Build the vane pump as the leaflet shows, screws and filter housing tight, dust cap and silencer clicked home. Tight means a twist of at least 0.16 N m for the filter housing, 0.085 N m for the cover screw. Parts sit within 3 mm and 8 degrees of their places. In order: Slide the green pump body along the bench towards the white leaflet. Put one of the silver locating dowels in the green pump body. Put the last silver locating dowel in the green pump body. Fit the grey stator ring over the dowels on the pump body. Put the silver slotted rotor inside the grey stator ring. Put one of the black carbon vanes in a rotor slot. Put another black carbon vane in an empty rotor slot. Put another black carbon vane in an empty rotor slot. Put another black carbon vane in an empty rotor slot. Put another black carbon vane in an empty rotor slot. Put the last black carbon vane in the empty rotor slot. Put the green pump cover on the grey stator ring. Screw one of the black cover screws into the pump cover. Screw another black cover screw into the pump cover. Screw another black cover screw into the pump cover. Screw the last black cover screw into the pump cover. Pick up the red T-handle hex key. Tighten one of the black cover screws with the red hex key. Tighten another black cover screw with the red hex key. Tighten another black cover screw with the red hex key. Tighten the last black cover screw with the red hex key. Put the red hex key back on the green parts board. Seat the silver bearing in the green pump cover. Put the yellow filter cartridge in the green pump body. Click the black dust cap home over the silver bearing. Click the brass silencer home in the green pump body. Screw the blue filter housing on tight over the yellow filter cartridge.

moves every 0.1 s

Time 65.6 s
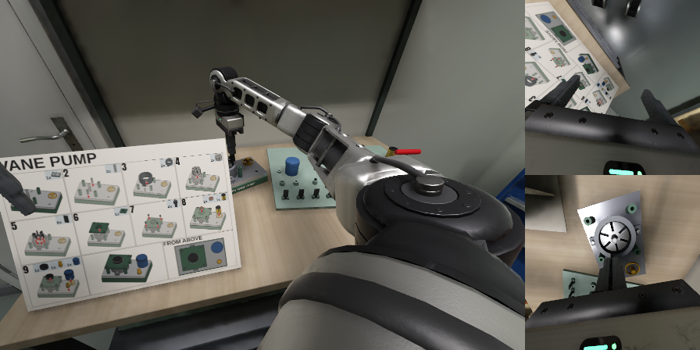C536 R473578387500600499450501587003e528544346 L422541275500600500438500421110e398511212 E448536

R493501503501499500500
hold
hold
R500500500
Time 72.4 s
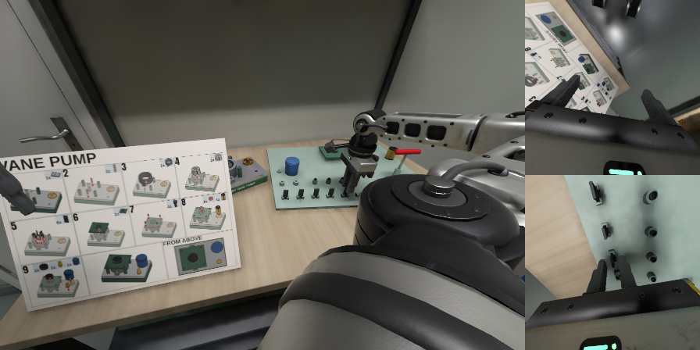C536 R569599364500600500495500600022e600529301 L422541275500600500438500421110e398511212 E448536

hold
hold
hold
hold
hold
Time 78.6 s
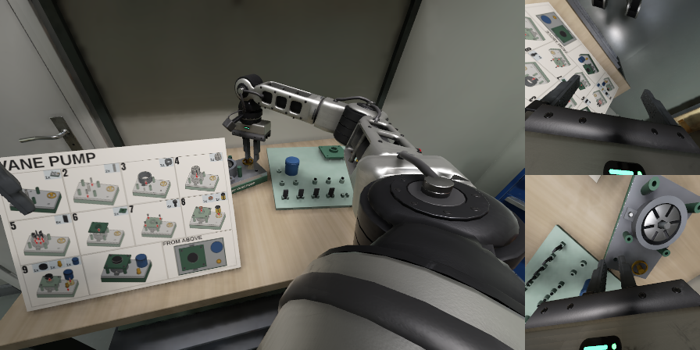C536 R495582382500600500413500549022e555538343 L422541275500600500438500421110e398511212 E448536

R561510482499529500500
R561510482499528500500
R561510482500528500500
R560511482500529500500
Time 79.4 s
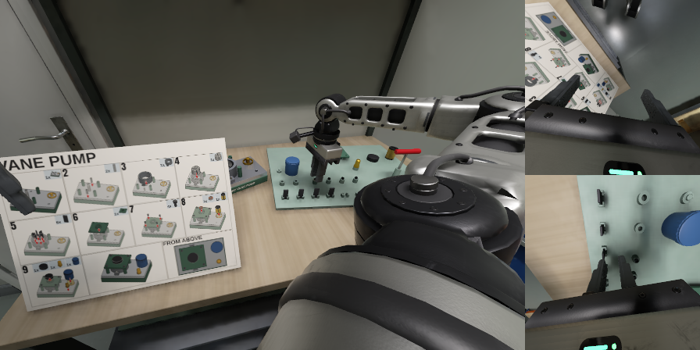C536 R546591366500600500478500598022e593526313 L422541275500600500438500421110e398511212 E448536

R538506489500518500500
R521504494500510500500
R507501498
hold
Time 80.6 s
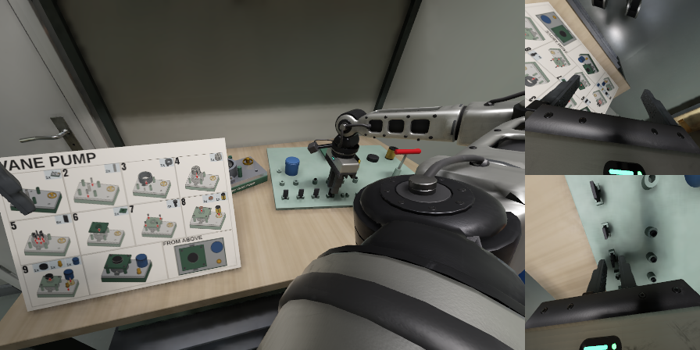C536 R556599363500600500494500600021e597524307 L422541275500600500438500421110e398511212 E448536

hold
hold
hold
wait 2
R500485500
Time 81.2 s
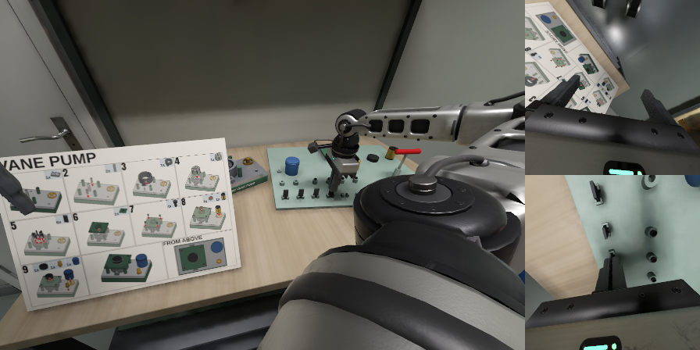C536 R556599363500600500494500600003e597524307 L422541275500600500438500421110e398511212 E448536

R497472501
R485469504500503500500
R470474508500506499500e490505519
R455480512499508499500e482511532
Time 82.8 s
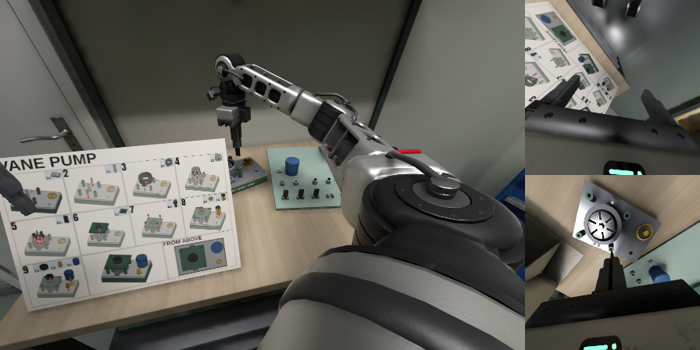C536 R477570384500600499538501592003e534538347 L422541275500600500438500421110e398511212 E448536

R449508513501509500500
R467520509502507500500
R485527505501505500500
R497521503501503501500
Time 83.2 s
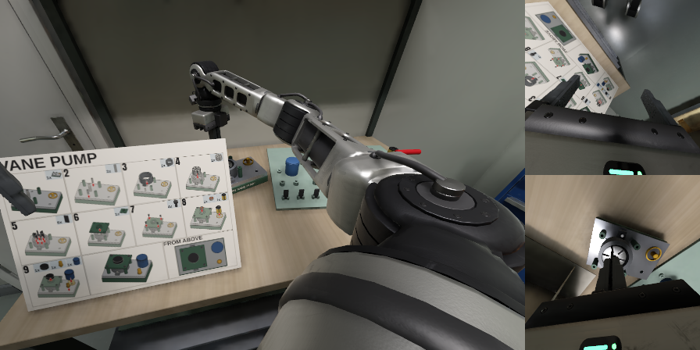C536 R462576387500600500548500588003e518538345 L422541275500600500438500421110e398511212 E448536

hold
hold
hold
hold
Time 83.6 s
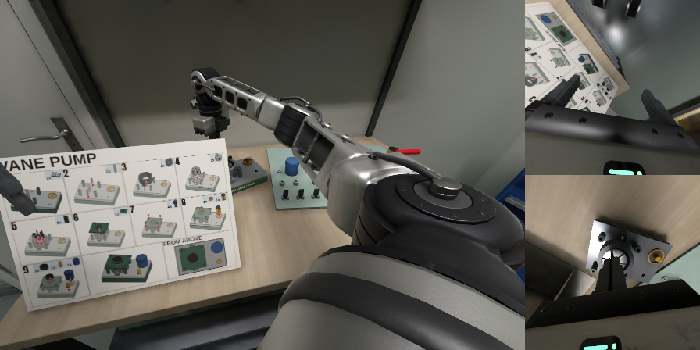C536 R462578388500600500549500587003e519539345 L422541275500600500438500421110e398511212 E448536

R500503500
R500506499
R500508499
R500507500
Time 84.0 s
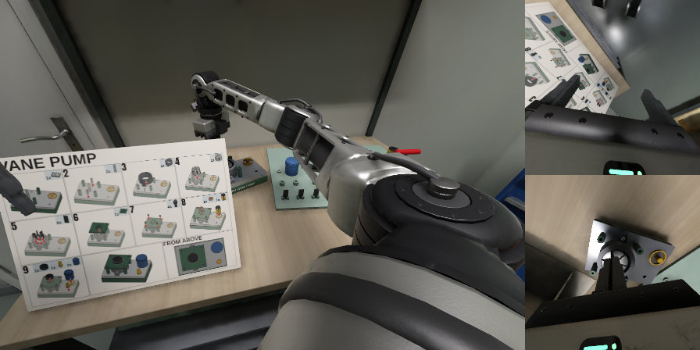C536 R462581387500600500549500587003e519540345 L422541275500600500438500421110e398511212 E448536

R500504500
hold
hold
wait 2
R500507500
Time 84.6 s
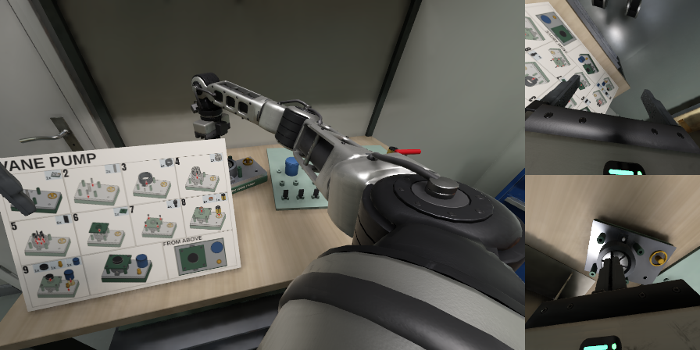C536 R462581387500600500549500587003e519540345 L422541275500600500438500421110e398511212 E448536

R500514500
R500518500
R500516500
R500509500
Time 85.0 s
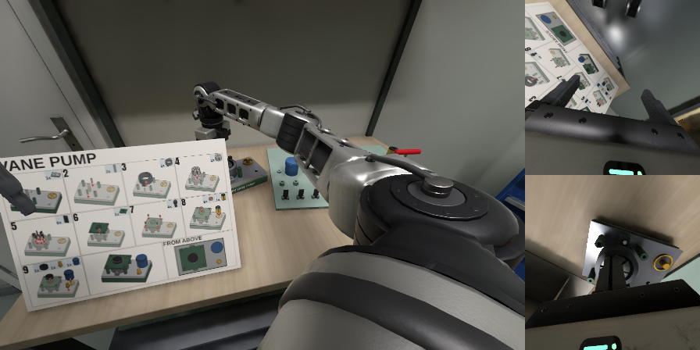C536 R462588387500600500549500587003e520543345 L422541275500600500438500421110e398511212 E448536

R501503500500500500515
R501500500500500500511
R500500500
hold
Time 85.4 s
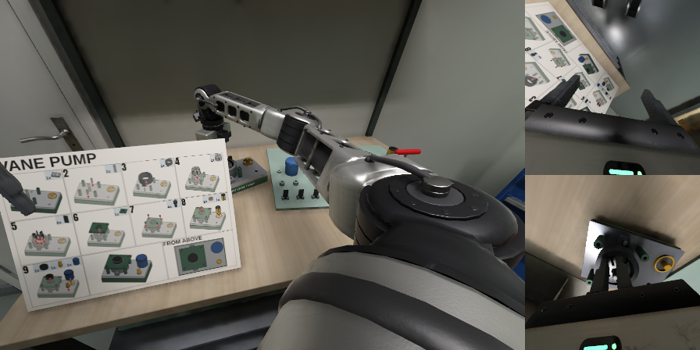C536 R462589387500600500549500587014e520544345 L422541275500600500438500421110e398511212 E448536

hold
hold
R500494500
R502487500
R509479498500497500500
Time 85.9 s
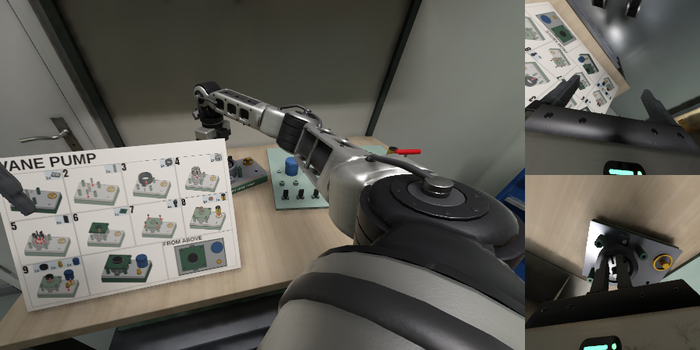C536 R462586387500600500549500587014e520542345 L422541275500600500438500421110e398511212 E448536

R520477494500494500500
R536485489500492500500
R550498486499490500500
R556506484499489500500
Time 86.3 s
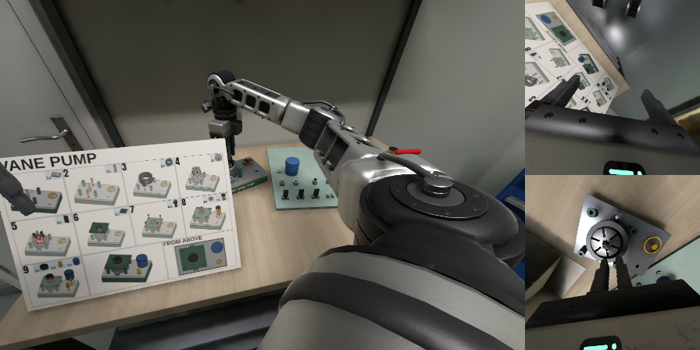C536 R476580383499600501539500592014e536542346 L422541275500600500438500421110e398511212 E448536

R557508483499489500508
R557508482500490499500
R558508483499490499500
R557508483499489500500
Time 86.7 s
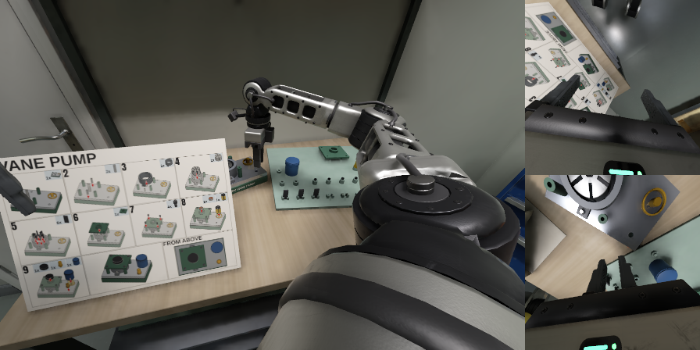C536 R500583376500600501524499597022e562539340 L422541275500600500438500421110e398511212 E448536

R557509483499489500500
R557509483499489500500
R557508483499489500500e544480464
R557508483500490500500e538480461
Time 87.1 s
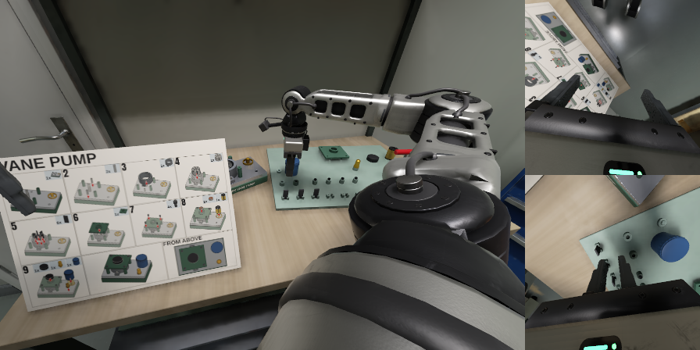C536 R524587369500600500508500600022e583530326 L422541275500600500438500421110e398511212 E448536

R554510484500490500500e532480461
R543513487499491499500e522485470
R529515491499494500500
R514511496500497500500
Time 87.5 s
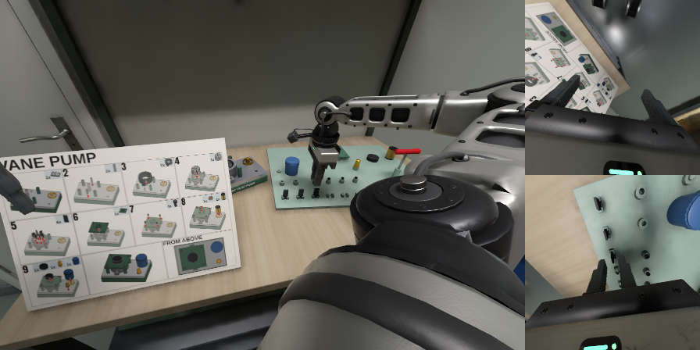C536 R542592363500600500496500600022e593523313 L422541275500600500438500421110e398511212 E448536

R505504499
hold
hold
hold
R500511500
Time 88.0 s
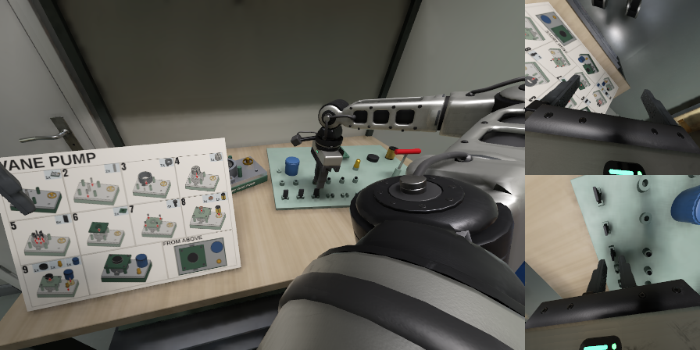C536 R544593363500600500495500600022e593523312 L422541275500600500438500421110e398511212 E448536

R500521500500499500500
R500517500
hold
R499500500
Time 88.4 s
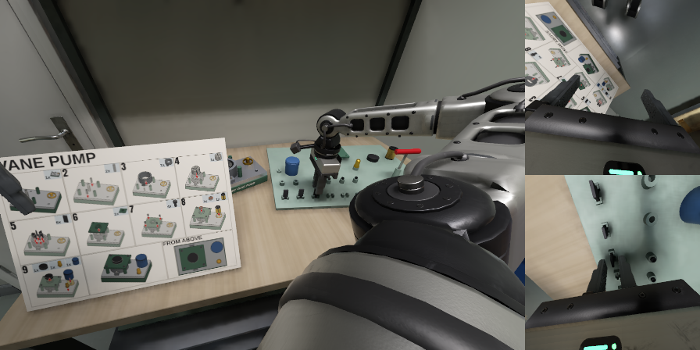C536 R544599363500600500494500600022e593523313 L422541275500600500438500421110e398511212 E448536

R499500500500500500478
hold
hold
hold
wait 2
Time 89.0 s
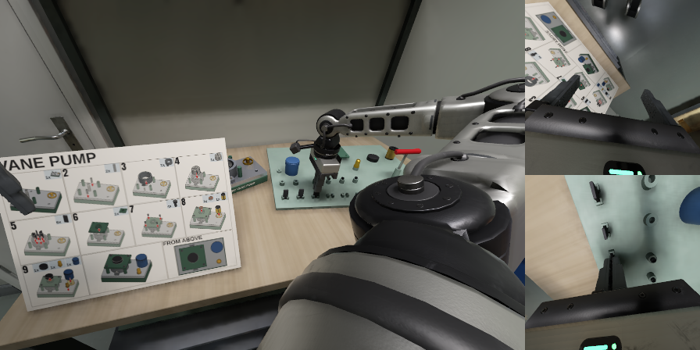C536 R544599363500600500494500600003e593523314 L422541275500600500438500421110e398511212 E448536

R500485500
R497471501
R483468504500497500500
R465474508500493499500
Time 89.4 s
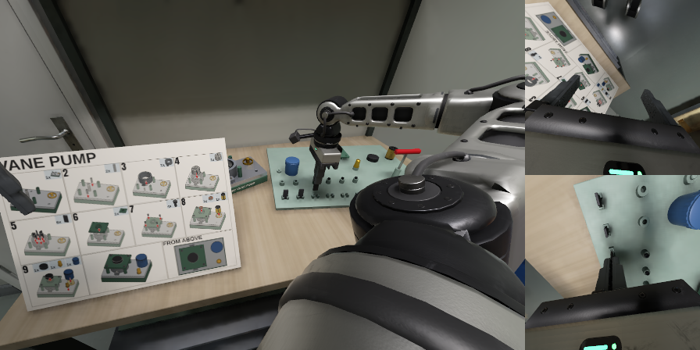C536 R541589364500600500493500600003e592523314 L422541275500600500438500421110e398511212 E448536

R449481512499491499500
R440485514499491500500
R437487515500490500500
R436487515501490500500
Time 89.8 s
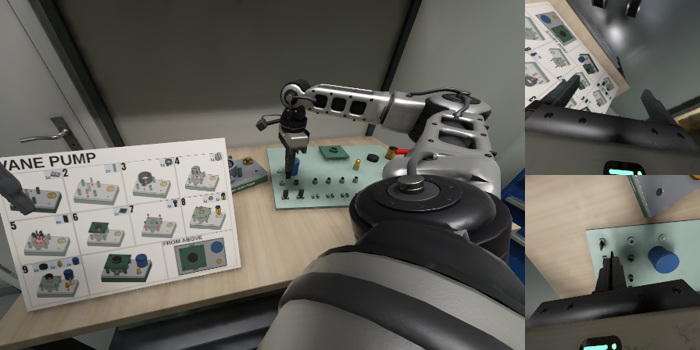C536 R517582369500600499479501598003e578532331 L422541275500600500438500421110e398511212 E448536

R436487515501490501500e444522535
R436487515500490501500e439516529
R436486515500490500500e436509523
R436488514501490500500e431505518
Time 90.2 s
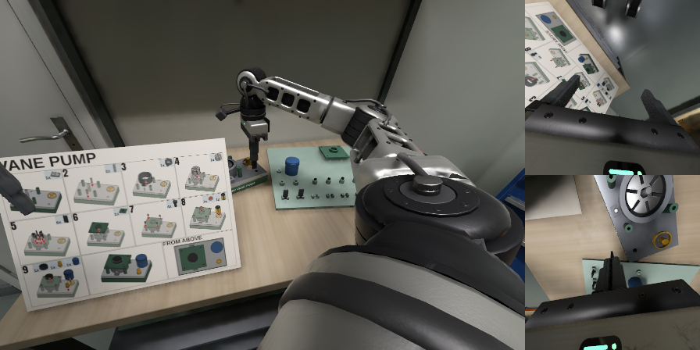C536 R490576376500600499465501594003e552540344 L422541275500600500438500421110e398511212 E448536

R435489515501490500500e431501510
R438493514501490500500e432496504
R453505511501491500500
R470518507501493501500
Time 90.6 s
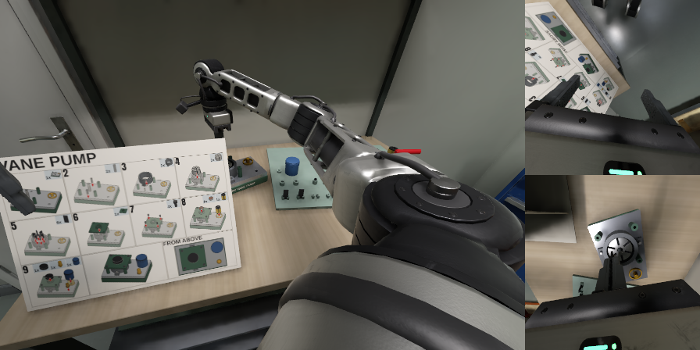C536 R465574381501600499452501588003e525539346 L422541275500600500438500421110e398511212 E448536

R487516505
R496507502
hold
hold
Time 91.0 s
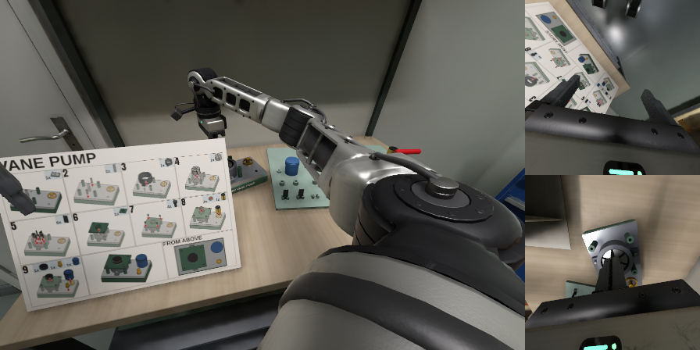C536 R462578382500600500449500586003e522540346 L422541275500600500438500421110e398511212 E448536

hold
R500504501
R500507501
R500508500
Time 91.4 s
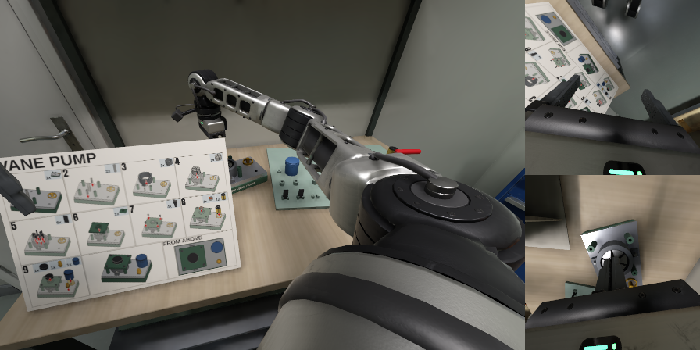C536 R462579382500600500449500586003e522541346 L422541275500600500438500421110e398511212 E448536

R501507500
R501504500
hold
hold
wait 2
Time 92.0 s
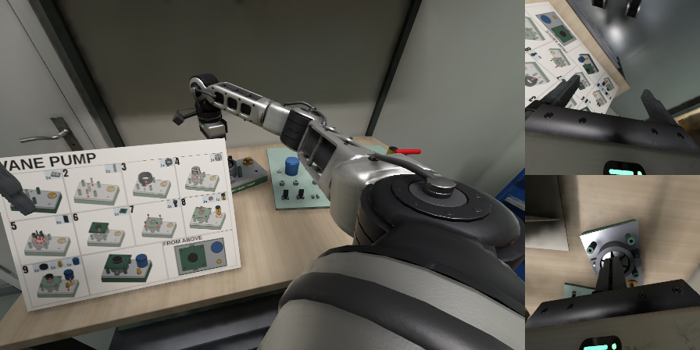C536 R462581382500600499449500586003e522542346 L422541275500600500438500421110e398511212 E448536

R500507500
R500515500
R500518500
R500515500
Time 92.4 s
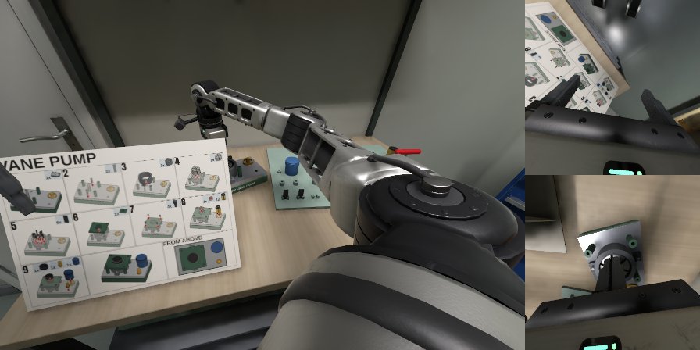C536 R462586382500600499449500586003e523543346 L422541275500600500438500421110e398511212 E448536

R500509500
R500503500500500500515
R500500500500500500511
hold
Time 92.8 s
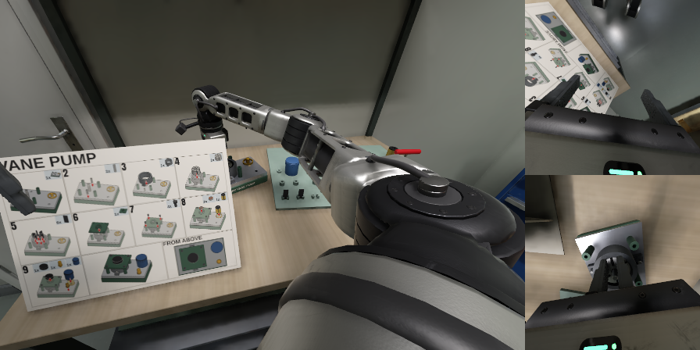C536 R462588382500600499449500586016e523544346 L422541275500600500438500421110e398511212 E448536

hold
hold
hold
R500494500
R501488500
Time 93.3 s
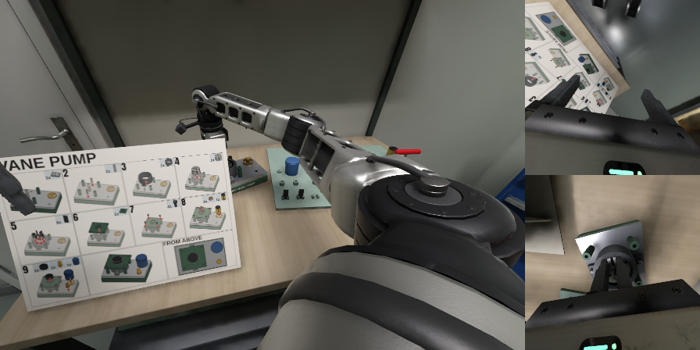C536 R462588382500600499449500586014e523544346 L422541275500600500438500421110e398511212 E448536

R509481497500503500500
R520478494500506500500
R535487490500508500500
R548501487500509500500
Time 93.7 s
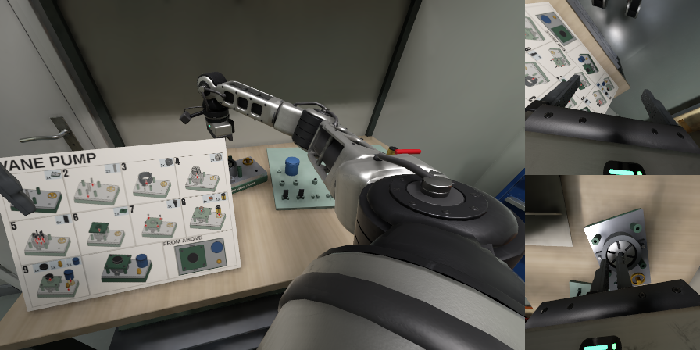C536 R470580380500600500456500590014e532542346 L422541275500600500438500421110e398511212 E448536

R555510485500510500500
R556512484499511500508
R555512484499511500500
R555512484499511500500
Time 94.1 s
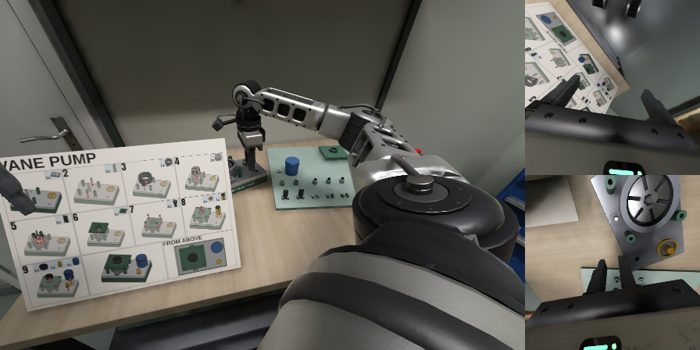C536 R493585373500600500470500595022e557541342 L422541275500600500438500421110e398511212 E448536

R556512484499510499500
R556512484499510499500
R555512484500511500500
R553512485500510500500
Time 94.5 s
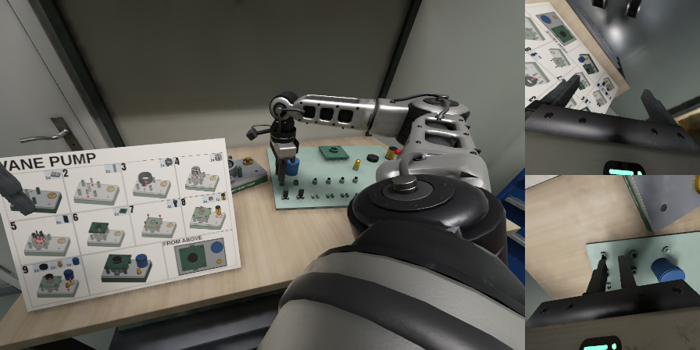C536 R517590366500600500485500599022e579531330 L422541275500600500438500421110e398511212 E448536

R544510487499508500500e530480470
R533507490499506500500
R518503495500504500500
hold
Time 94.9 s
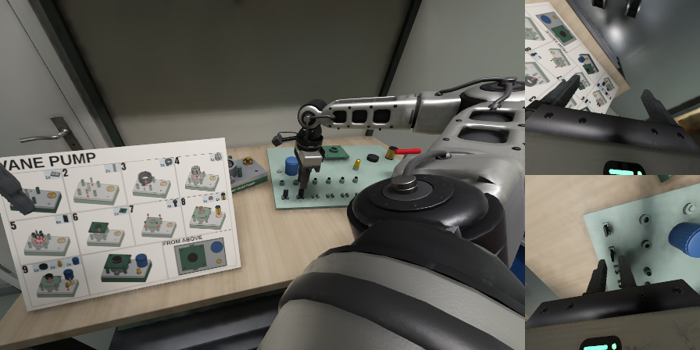C536 R531593362500600500495500600022e588524320 L422541275500600500438500421110e398511212 E448536

hold
hold
hold
hold
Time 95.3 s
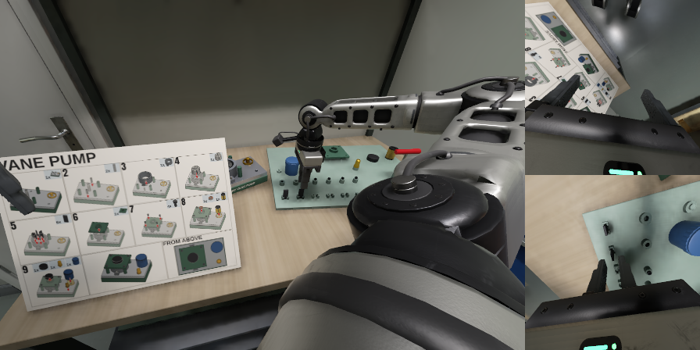C536 R531593362500600500495500600022e588524320 L422541275500600500438500421110e398511212 E448536

R500512500
R500522500500499500500
R500518500
hold
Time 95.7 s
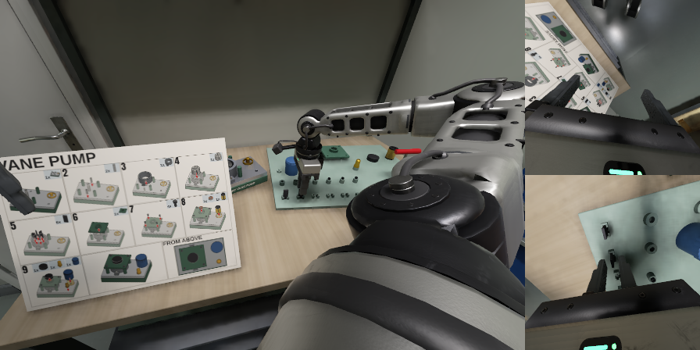C536 R531599362500600500494500600022e587525321 L422541275500600500438500421110e398511212 E448536

hold
R500500500500500500478
R500500500
hold
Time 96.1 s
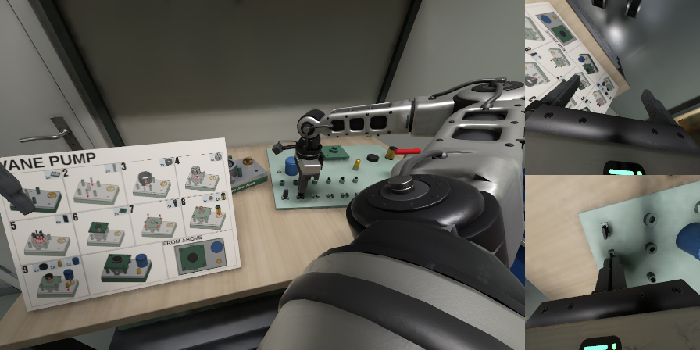C536 R531599362500600500494500600003e587525321 L422541275500600500438500421110e398511212 E448536

hold
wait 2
R500485500
R497472501500498500500
R483470504500488500500
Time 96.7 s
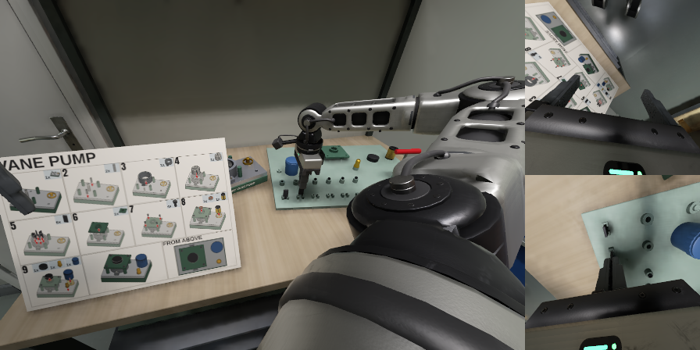C536 R531593362500600500493500600003e588524320 L422541275500600500438500421110e398511212 E448536

R467477509500476500500
R453482513499467499500
R445485515500463500500
R442487515500462500500
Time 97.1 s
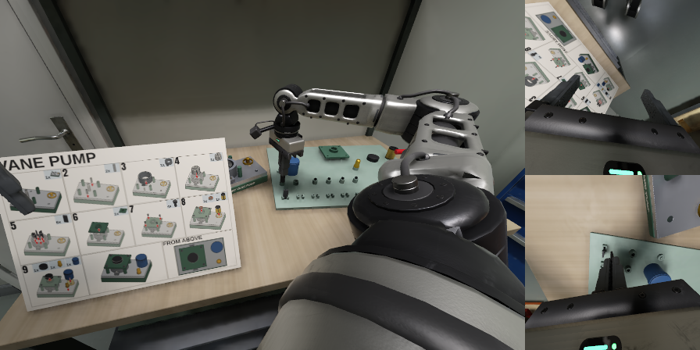C536 R513585367500600499451501587003e576533332 L422541275500600500438500421110e398511212 E448536

R442487515501462500500
R441488515501461500500e441519526
R441489516500461500500e440510520
R441491516500462500500
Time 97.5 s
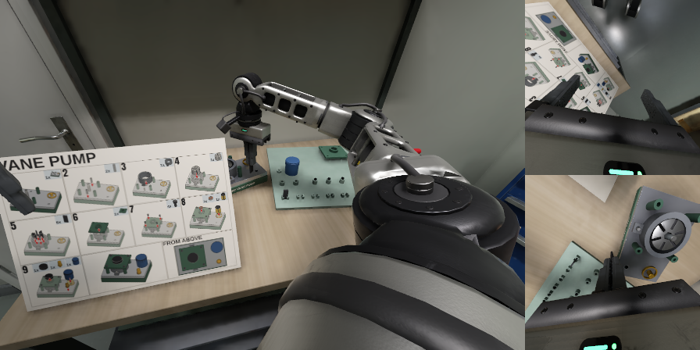C536 R488579374500600499412501547003e551542344 L422541275500600500438500421110e398511212 E448536

R443493515501463501500
R453498512501468501500
R465503509501476500500
R481504506501487500500
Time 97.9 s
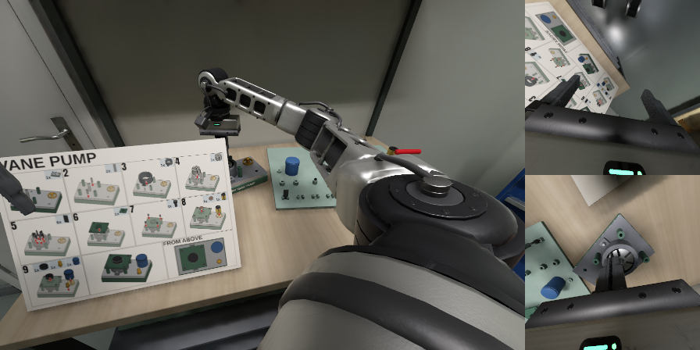C536 R468578379501600499400501503003e529542346 L422541275500600500438500421110e398511212 E448536

hold
hold
hold
hold
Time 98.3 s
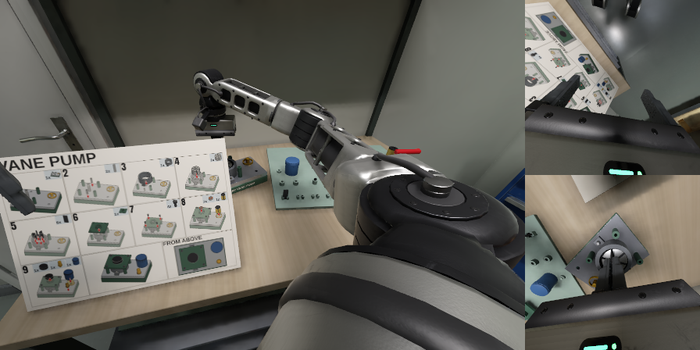C536 R466578380500600500400500499003e528542346 L422541275500600500438500421110e398511212 E448536

hold
R500503500
R500506500500499500500
R500507500
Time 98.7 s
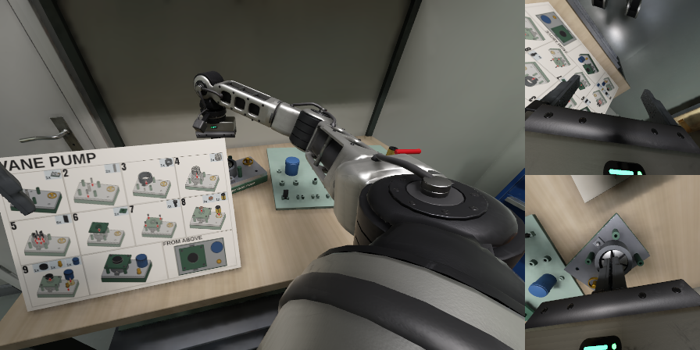C536 R466580379500600500400500499003e528542346 L422541275500600500438500421110e398511212 E448536

R500507500
hold
hold
hold
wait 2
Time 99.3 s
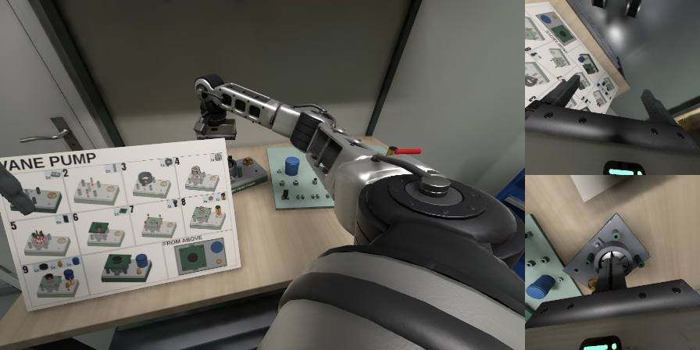C536 R466581379500600500400500499003e528543346 L422541275500600500438500421110e398511212 E448536

R500507500
R500515500
R500518500
R500515500
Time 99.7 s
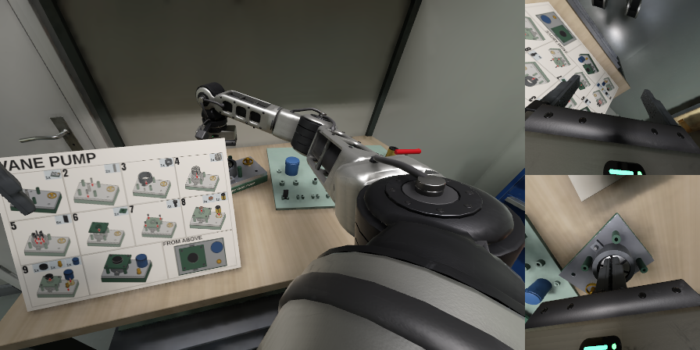C536 R466587379500600500400500499003e529545346 L422541275500600500438500421110e398511212 E448536

R500509500
R500503500500500500514
R500500500500500500511
hold
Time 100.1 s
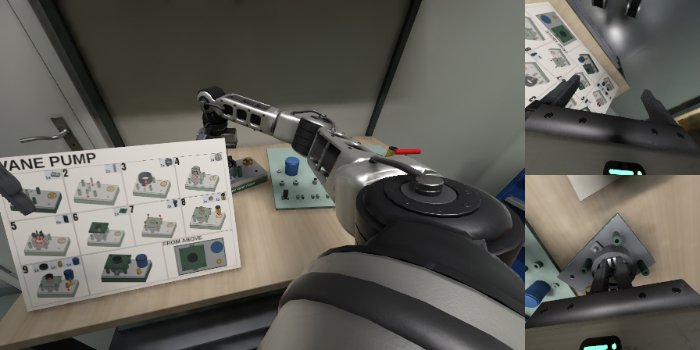C536 R466589379500600500400500499014e529546346 L422541275500600500438500421110e398511212 E448536

hold
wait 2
R500494500
R502488500500503500500
R515482499500516500500
